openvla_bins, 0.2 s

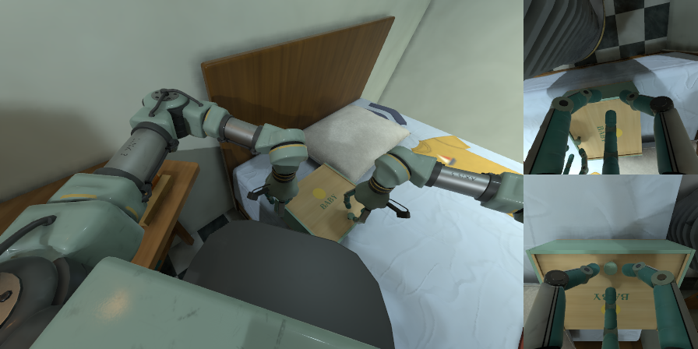R 330 129 607, 0 64 77, -99 12 -10, 39, tips 0 -27 147, 23 14 146, -25 14 147. L 55 95 557, 0 64 77, -85 -40 33, 30, tips 0 23 147, 20 -12 147, -20 -11 147. Base. Camera 1208, 0 -64 -77

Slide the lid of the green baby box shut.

139 125 101 128 128 128 70 128 128 128 128 128 128 128 128 128 128 128 128 128 128 128 55 128 128 128 128 128 128 128 128 128 128 128 128
